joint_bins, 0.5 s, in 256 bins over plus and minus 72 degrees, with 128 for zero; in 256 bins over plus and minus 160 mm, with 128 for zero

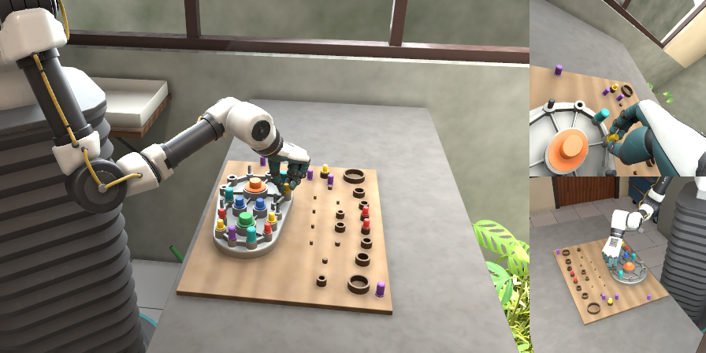R joints 3 20 106 22 -67 -2, 469 -309 72, 5 0 -100, 99 13 5, 9, tips 16 34 125, 24 59 125, 6 57 125, -10 43 56, -22 42 50. Torso joints 418. Base. Camera -125 -1140 687, 47 73 -50, 84 -54 0

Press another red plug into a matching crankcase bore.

141 138 115 140 128 125 58 127 125 128 128 131 128 128 132 128 128 126 135 128 126 134 128 128 128 128
